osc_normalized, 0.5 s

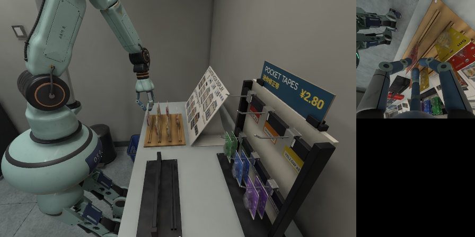R 279 230 114, 7 -20 -98, 100 -1 7, 18, tips 0 -17 147, 14 9 147, -14 9 147. Base. Camera 400 -563 530, 3 85 -53, 100 -5 -2

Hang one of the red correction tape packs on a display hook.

[0.001, -0.008, -0.028, 0.000, 0.000, 0.000, 0.87, 0.000, 0.038, 0.000, -0.025, -0.020, 0.000, 0.023, -0.015, 0.000, 0.000, 0.000, 0.000]
